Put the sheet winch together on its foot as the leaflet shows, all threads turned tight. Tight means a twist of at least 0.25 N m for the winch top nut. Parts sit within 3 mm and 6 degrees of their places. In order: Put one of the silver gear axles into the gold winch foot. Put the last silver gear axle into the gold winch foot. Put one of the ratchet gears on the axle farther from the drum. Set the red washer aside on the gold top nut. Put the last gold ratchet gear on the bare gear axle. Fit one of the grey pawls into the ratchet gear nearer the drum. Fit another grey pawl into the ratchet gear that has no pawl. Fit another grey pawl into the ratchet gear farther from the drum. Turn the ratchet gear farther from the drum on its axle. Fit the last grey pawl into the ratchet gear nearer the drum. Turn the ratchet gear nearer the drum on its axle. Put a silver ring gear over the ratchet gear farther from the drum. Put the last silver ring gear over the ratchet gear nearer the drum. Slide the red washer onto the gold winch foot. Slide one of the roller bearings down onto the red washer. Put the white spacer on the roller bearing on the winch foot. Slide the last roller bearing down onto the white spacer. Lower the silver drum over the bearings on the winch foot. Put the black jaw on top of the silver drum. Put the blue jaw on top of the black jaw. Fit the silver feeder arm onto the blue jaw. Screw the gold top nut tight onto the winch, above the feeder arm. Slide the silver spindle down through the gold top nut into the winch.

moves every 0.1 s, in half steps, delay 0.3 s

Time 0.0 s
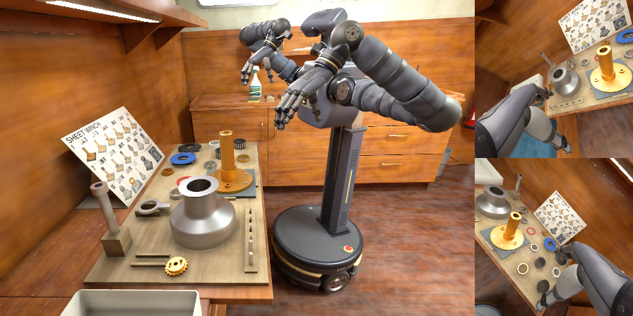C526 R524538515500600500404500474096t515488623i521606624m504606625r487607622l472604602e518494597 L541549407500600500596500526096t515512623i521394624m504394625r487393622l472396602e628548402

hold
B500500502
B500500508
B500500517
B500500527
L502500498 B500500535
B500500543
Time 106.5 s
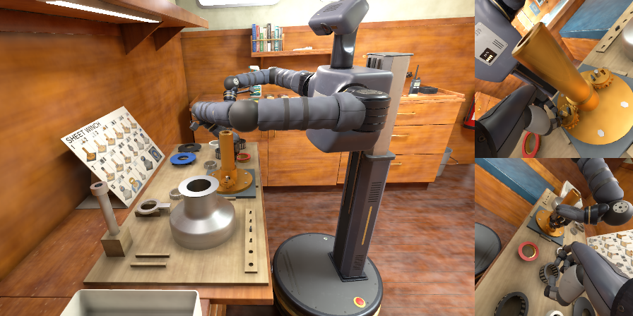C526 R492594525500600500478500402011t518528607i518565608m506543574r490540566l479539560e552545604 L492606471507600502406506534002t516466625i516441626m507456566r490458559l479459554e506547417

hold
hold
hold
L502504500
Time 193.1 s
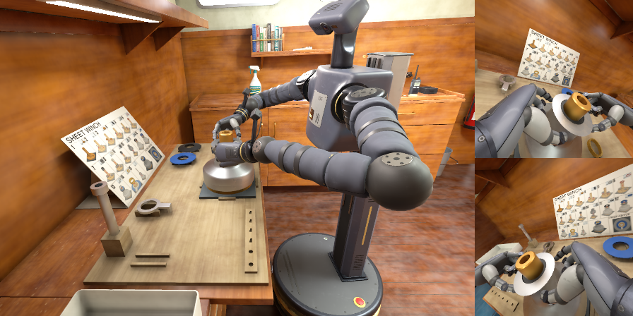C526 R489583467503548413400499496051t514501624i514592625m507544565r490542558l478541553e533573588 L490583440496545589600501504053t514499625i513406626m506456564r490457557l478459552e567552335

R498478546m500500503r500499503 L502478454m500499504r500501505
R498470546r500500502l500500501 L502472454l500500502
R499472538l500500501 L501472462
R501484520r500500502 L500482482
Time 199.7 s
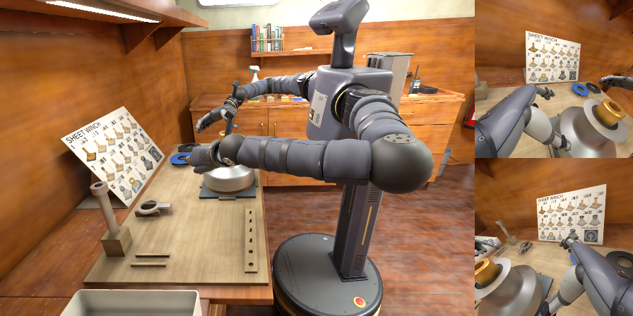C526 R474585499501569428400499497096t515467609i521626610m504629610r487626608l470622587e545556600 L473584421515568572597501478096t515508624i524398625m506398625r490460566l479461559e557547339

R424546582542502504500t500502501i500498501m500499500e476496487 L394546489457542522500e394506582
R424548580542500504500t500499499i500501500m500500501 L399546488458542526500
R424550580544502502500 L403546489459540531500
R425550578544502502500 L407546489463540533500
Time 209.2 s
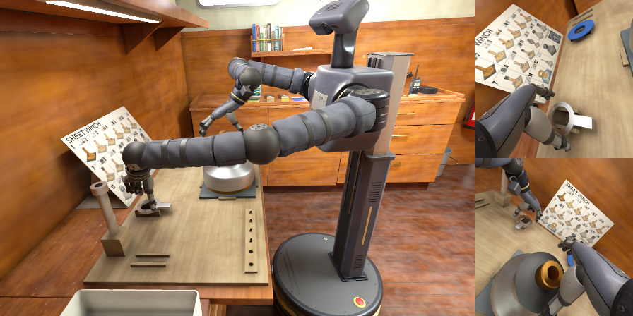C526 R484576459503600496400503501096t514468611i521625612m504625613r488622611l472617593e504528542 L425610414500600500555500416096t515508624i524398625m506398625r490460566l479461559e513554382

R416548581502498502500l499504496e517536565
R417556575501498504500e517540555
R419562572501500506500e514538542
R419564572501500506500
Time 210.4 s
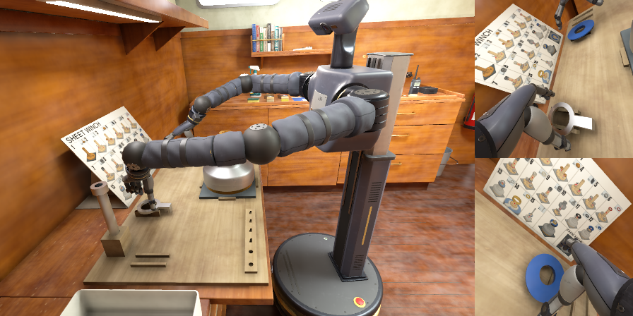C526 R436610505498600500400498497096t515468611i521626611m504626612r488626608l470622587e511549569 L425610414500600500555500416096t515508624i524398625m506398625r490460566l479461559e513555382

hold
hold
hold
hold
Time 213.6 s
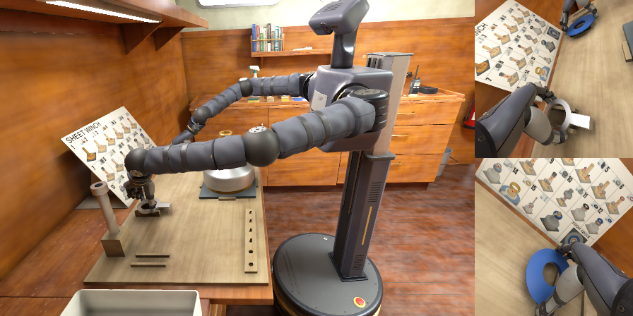C526 R435618506497600500400497498096t516483620i521611622m504611623r488607621l472603603e511553568 L425615414500600500556500417066t515493625i524412626m506412625r490460564l479461558e513556383

R526428475498502498500 Lr500500497l500500498
R549412454497502495500 Lt502465494l500500498
R561408438496502497500e497452494 Lr500499497l500500498
R568412433498502498500
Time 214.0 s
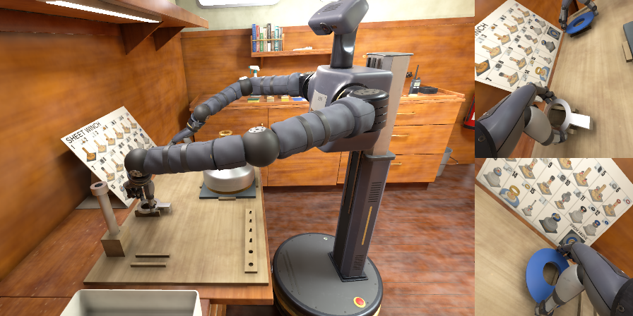C526 R436612505497600500400497498096t516483620i521611622m503611623r487606622l472603603e511549568 L425615414500600500556500417066t515493625i524412626m506412625r490460561l479460555e513556383

R570414431499502496500
R570414433497502495500t496510502m501493502 Lr500499498l500499499
R570416431497502495500
R570418429497504495500e488446454
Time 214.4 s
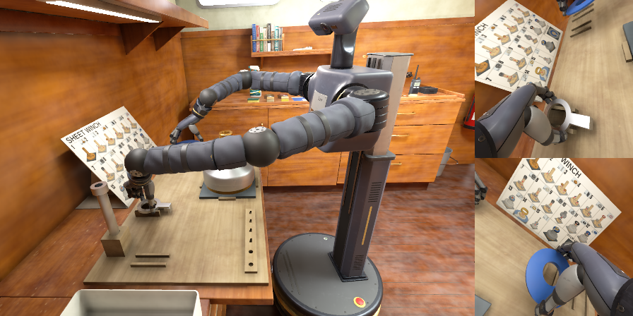C526 R449593492499600498400499500096t516482620i521610622m503611623r487606622l472603603e510540565 L425615414500600500556500417066t515493625i524412626m506412625r490459558l479460552e513556383

R573422427 Lt503465494r499499499l500499499
R577428426500502498500
R582440420502502500500
R584454419504502503500
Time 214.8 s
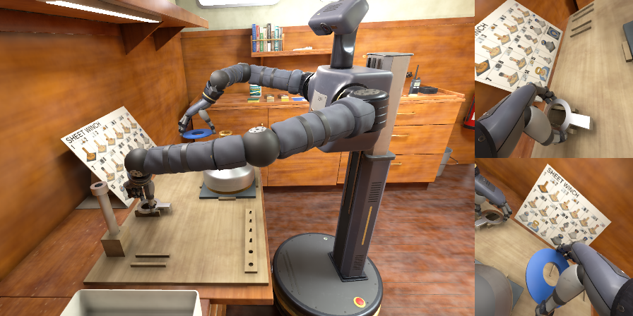C526 R464576477502600495400502502096t515482620i521610622m504611623r487606622l472603603e507529556 L425615414500600500556500417066t515493625i524412626m506412625r490458556l478459551e513556383

R581472424505502505500
R570488435505502505500t497509501m501492501r501496501e499468421
R544504458503502505500e501478446
R521516479504500503500e498498469
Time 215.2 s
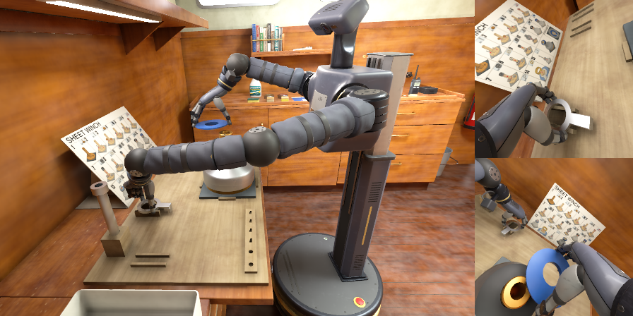C526 R481564460500600497400500504096t515482620i521610622m504611623r487606622l472603603e505521540 L425615414500600500556500417066t515493625i524412626m506412625r490458556l478458551e513556383

R507514495e498504488
R502506500500500500500
Rt499509502m500493501
hold
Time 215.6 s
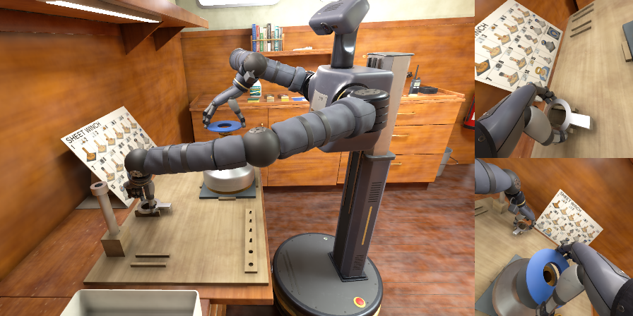C526 R489566452497600501400497505096t514482619i521610622m504610623r488606622l472603603e505519531 L425615414500600500556500417066t515493625i524412626m506412625r490458556l478458551e513556383

R500498500
hold
hold
R500502502
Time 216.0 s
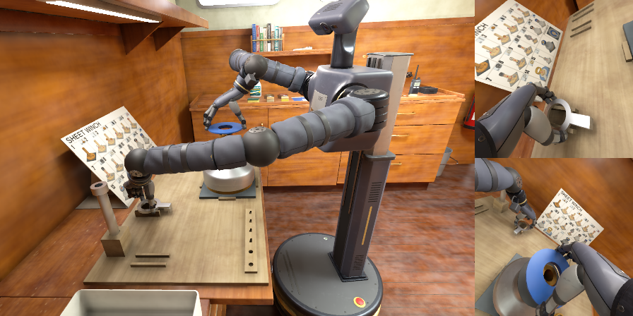C526 R489566452497600500400497505096t515482619i521610622m504610623r488606622l472603603e505519531 L425615414500600500556500417066t515493625i524412626m506412625r490458556l478458551e513556383

R502506502
R502506500
R500506500
R500506500
R500508500
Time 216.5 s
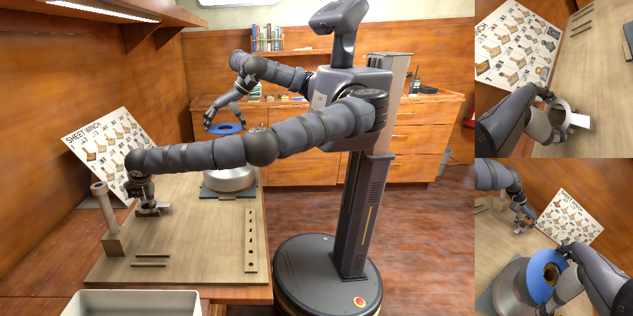C526 R489567452497600500400497505096t515482619i521610622m504610623r488606622l472603603e505519532 L425615414500600500556500417066t515493625i524412626m506412625r490458556l478458551e513556383

R502512500
R502516500
R500520500
R500524500
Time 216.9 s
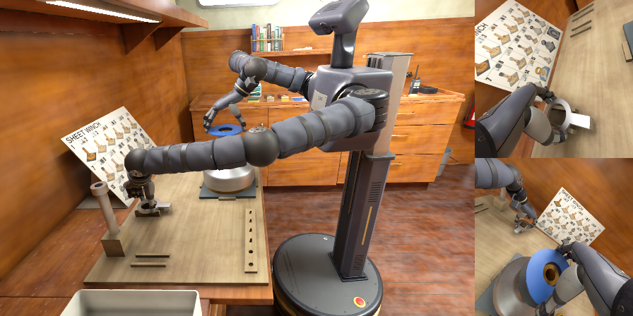C526 R489569452497600500400497505096t515482619i521610622m504610623r488606622l472603603e505520532 L425615414500600500556500417066t515493625i524412626m506412625r490458556l478458551e513556383

R500524500
R502518500
hold
hold
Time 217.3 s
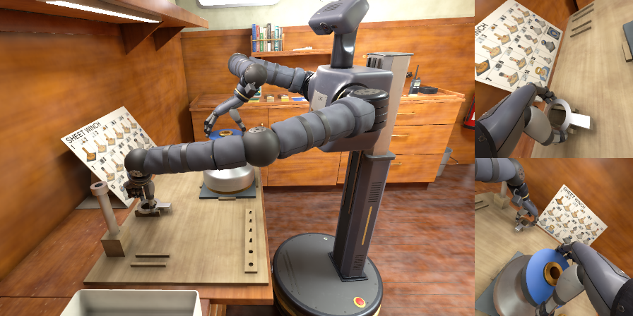C526 R489574452497600500400497505096t515482619i521610622m504610623r488606622l472603603e504523531 L425615414500600500556500417066t515493625i524412626m506412625r490458556l478458551e513556383

hold
Rt499504501i500494502m500496501r500498501
R500498500t500501500i500499500m500500501r500500501 L502496500
R500496500t500499499i500502499m500502499r500502499l500501499 L502476500
Rt499498499i500503498m500503498r500503498l500502499 L504452503
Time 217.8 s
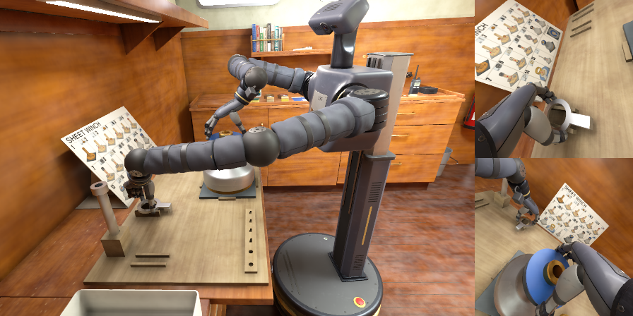C526 R489575452497600500400497505096t515482619i521610622m504610623r488606622l472603603e504524531 L425615414500600500556500417066t515493625i524412626m506412625r490458556l478458551e513556383

R502494500t500496499i500504498m500504497r500503498l500504498 L523422511500502498500
R502494502500498500500t503493496i500510494m500508494r500512492l500509494 L549402523499504494500e524440447
R499488506500490498500t501493496i500509493m500509493r500510493l500513491 L570398532499504494500e533430440
R496482516499478494500t498495497 L584406538499504492500
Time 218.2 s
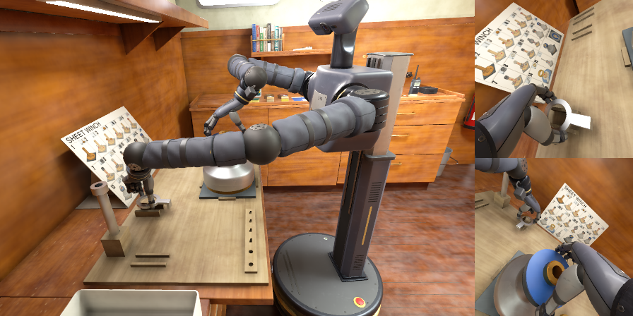C526 R489575452497600500400497505096t515479618i521613620m504613622r488609621l472604603e504523531 L427606415500600500556500417066t515493625i524412626m506412625r490458556l478458551e515552379

R487488547497460492500t498498498r500506496 L589412541499504492500
R481502580495444491500l499505495e521530640 L589414543499504492500
R481526604495434495500 L590416547499502494500
R489542610492430499500 L592418549499502494500
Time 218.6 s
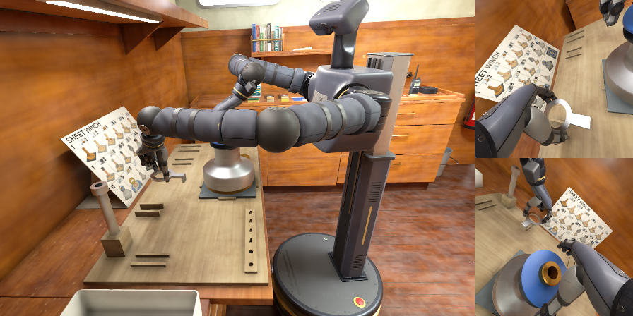C526 R488572456501600500401501488096t515472614i522622614m504622615r488619613l472615594e505524541 L444586422505600499553496415066t515493625i524412626m506412625r490458556l478458551e522538366

R503554597494428501500l500501500 L596426554e529452482
R517558583497428504500 L599438558e528452486
R529560569499428504500 L600456566500498500500
R536560560499428504500 L597470574501496504500
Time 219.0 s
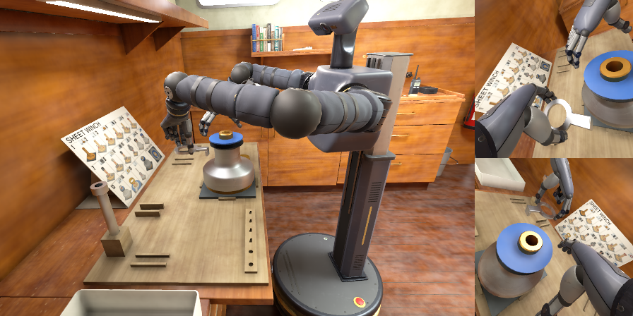C526 R486580478504600496419501441096t515472614i522622613m504622615r488622611l471619590e515537574 L463569433508600497552494415066t515493625i524412626m506412625r490458556l478458551e530528360

R539558552499428504500 L587484575503494508500
R540558548499428504500 L572494566503494508500
R540556544499428504500 L547508543503494506500e503480506
R539554540502430502500 L522516519503496505500e504490501
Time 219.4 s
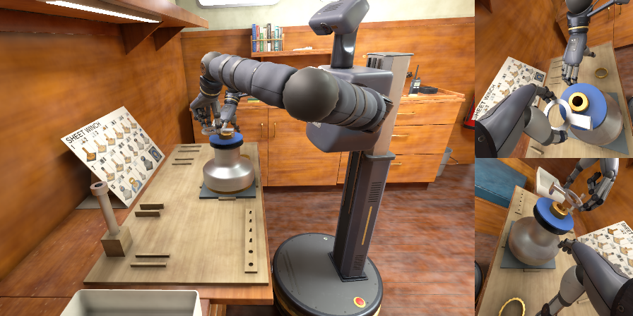C526 R493593491503600498460499408096t515472614i522622613m504622615r488622611l471619591e529547589 L484563447504600498554496416066t515493625i524412626m506412625r490458556l478458551e534521359

R532546531502442502500 L507514505502498502500
R521536523502456502500
R512520514502474502500
hold
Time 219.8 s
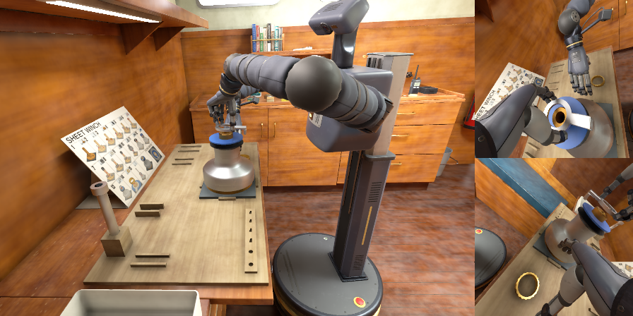C526 R501604500502600499508499400096t515472614i522622613m504622615r488622611l471619591e534553593 L490565454500600500557500418066t515493625i524412626m506412625r490458556l478458551e534518359

R500500500500498500500 Lt502465494i497519498m500518497r500499500
hold
hold
hold
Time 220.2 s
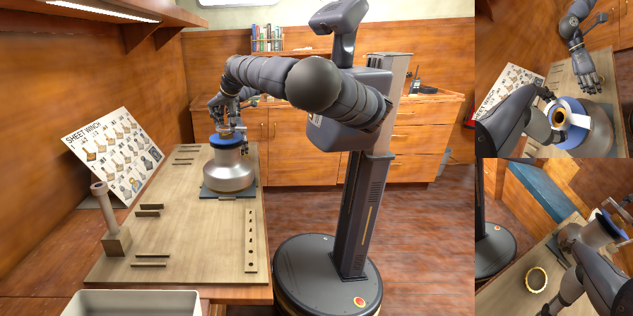C526 R503607502501600499519499402096t515472614i522622613m504622615r488622611l471619591e534555593 L490565454500600500557500418066t515493625i524412626m506412625r490458556l478458551e534518360

L498504498503496494500
L495508493505492491500
L495508493505494493500
L498506498
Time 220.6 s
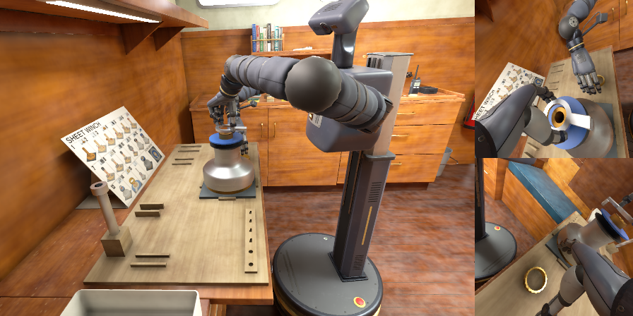C526 R503607501501600499519499402096t515472614i522622613m504622615r488622611l471619591e534555593 L490566454501600500558500418066t515494625i523413626m506413625r490457556l478458551e534519359

L502506502
L502508502
L502512500t501464494
L502514498
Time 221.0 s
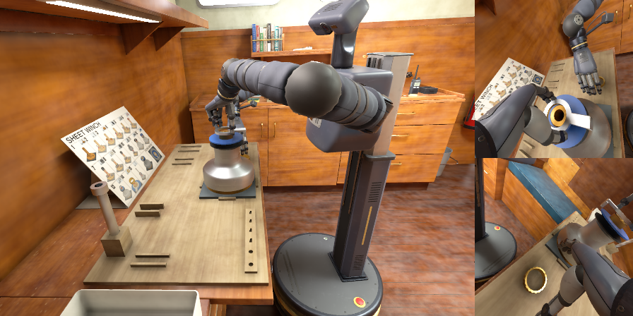C526 R503607501501600499519499402096t515472614i522622613m504622615r488622611l471619591e534555593 L489567453504600503560500420066t515494625i523413626m506413625r490457556l478458551e534520359

L500514498
L500512500
L500508500
hold
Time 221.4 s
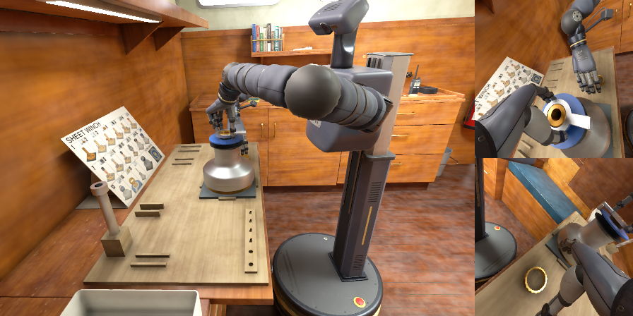C526 R503607501501600499519499402096t515472614i522622613m504622615r488622611l471619591e534555593 L490570453504600503560500420066t515493625i523413626m506412625r490457556l478458551e534522358

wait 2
Rt500501501i500498502m500499501r500499501
Rt502506504i501493506m501495504r499482504l500492507
Rt502511507i502489508m502490507r500437495l503460516
Rt499514508i502488508m502486509r502424469l506428498
